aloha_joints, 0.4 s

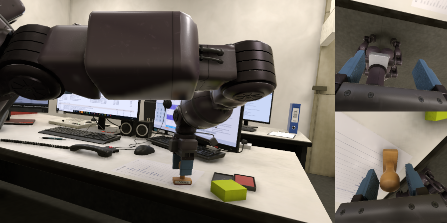R joints 91 91 -72 110 88 -70 90, 659 -379 52, -1 -1 -100, -74 -67 1, 54. L joints 115 32 -49 117 -85 115 -70, 527 -53 276, 0 0 -100, 0 -100 0, 94. Torso joints 88. Camera -80 -614 294, 92 38 -8, 38 -92 8
[2.004, 0.550, -0.852, 2.046, -1.491, 2.011, -1.225, 1.00, 1.589, 1.597, -1.265, 1.912, 1.536, -1.230, 1.567, 0.57, 0.088]

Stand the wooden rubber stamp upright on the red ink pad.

[2.004, 0.550, -0.852, 2.046, -1.491, 2.010, -1.225, 1.00, 1.589, 1.597, -1.264, 1.913, 1.535, -1.231, 1.568, 0.47, 0.088]
